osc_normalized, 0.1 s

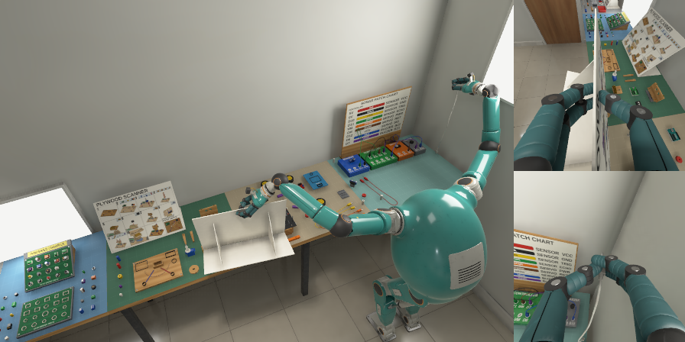R 587 -534 1363, 97 -7 -24, 1 -95 31, 0, tips 0 -5 142, 12 -3 143, -12 14 148. L 287 850 1216, 15 77 -62, 98 -18 2, 0, tips 0 5 145, 12 -11 145, -12 -6 145. Base. Camera -691 1020 2305, 73 -20 -66, -33 -94 -8

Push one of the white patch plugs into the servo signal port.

[-0.005, 0.069, 0.107, -0.018, 0.003, 0.000, 1.00, 0.000, 0.000, 0.000, 0.000, 0.000, 0.000, 0.000, 0.000, 0.000, 0.000, 0.000, 0.000, 0.000, 0.000, 0.000, 1.00, 0.000, 0.000, 0.000, 0.000, 0.000, 0.000, 0.000, 0.000, 0.000, 0.000, 0.000, 0.000]
